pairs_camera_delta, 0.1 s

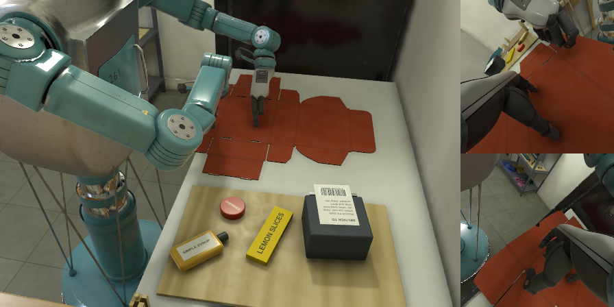R -55 -85 1129, -2 88 48, -3 -48 88, 34, tips 15 13 110, 15 80 110, 6 44 74. L 83 -120 1201, 1 79 62, 11 -61 78, 65, tips 16 9 124, 16 -97 126, 6 -44 74. Base. Camera 675, -1 -78 -63

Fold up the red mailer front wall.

R: position x=-27 y=-6 z=+12 rotation rx=-4.1 ry=-10.4 rz=-11.0 grip=+1 thumb thumb_x=+0 thumb_y=+0 thumb_z=+0 index index_x=+0 index_y=+0 index_z=+0 middle middle_x=+0 middle_y=+0 middle_z=+0 | L: position x=+0 y=+9 z=+11 rotation rx=+0.0 ry=-0.3 rz=+0.2 grip=-15 thumb thumb_x=-1 thumb_y=-6 thumb_z=+2 index index_x=-1 index_y=+0 index_z=+0 middle middle_x=+0 middle_y=+0 middle_z=-1 | base forward=+0 left=+0 turn_left=+0.0
